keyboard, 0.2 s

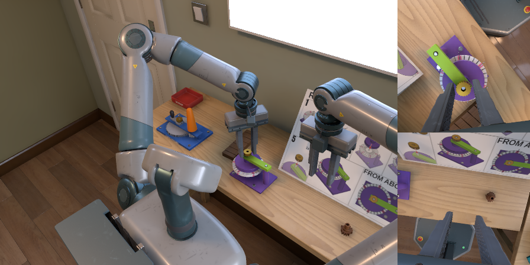R 254 745 677, 0 100 0, 70 0 -72, 42. L 72 835 892, 0 100 0, -98 0 -22, 34. Camera 944, -7 63 77, 99 11 0

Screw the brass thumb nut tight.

L> d1 q2
